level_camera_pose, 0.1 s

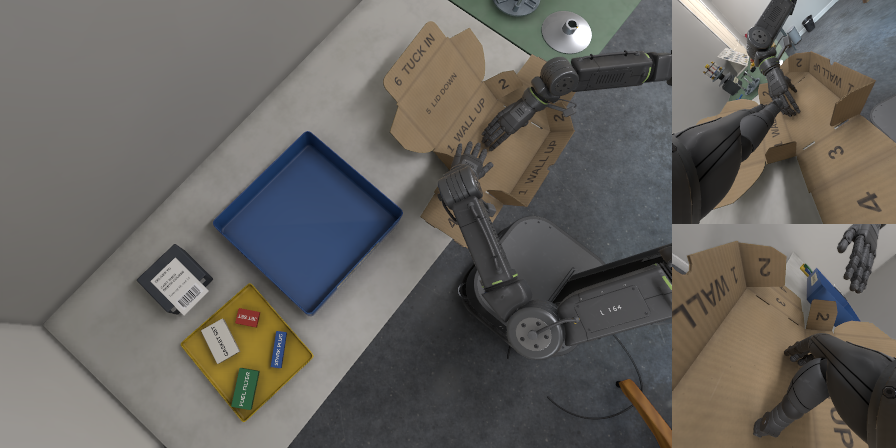R 456 1133 551, -3 100 -2, -80 -4 -60, 81, tips 13 -12 102, 18 89 104, 3 90 105, -11 91 102, -24 87 86. L 307 1028 388, 0 100 2, -49 2 -87, 25, tips 47 -87 63, 23 -120 82, 4 -129 86, -15 -122 82, -33 -101 74. Base. Camera 1986, 1 96 26, 100 -1 0
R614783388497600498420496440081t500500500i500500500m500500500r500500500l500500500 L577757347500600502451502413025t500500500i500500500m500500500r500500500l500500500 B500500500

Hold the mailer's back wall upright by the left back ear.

R614785388497600497420496441074t500506501m499496501l500502500 L577753350502600503448504414025m500499498l499498497
